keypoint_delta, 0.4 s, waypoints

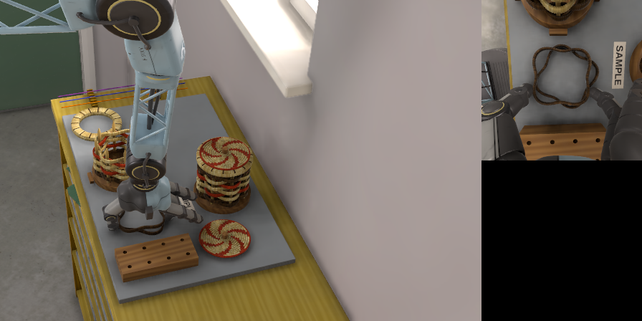R -140 1275 1265, -7 95 30, 96 -2 28, 105, tips 0 -66 176, 30 125 157, 0 62 178, -30 124 157. Base. Camera 1315, 4 65 76, 100 -7 0

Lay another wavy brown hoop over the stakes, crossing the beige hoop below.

R500498500516500506484500494t500512500i500488509m500481499r500488509 B500500500
